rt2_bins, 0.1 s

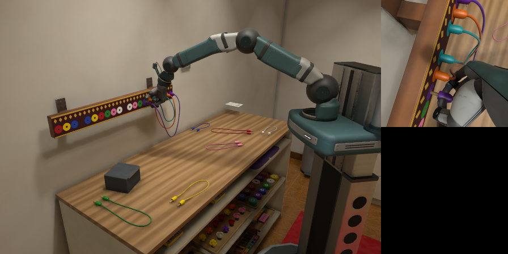R 729 -365 1101, 82 5 -56, -50 -42 -76, 3, tips 18 33 106, 19 58 108, 7 45 63. Base. Camera 710 968 1506, -13 -92 -37, -99 15 0

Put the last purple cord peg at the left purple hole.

0 128 128 128 128 128 128 255 128 128 128 128 128 128 128 128 128 128 128 128
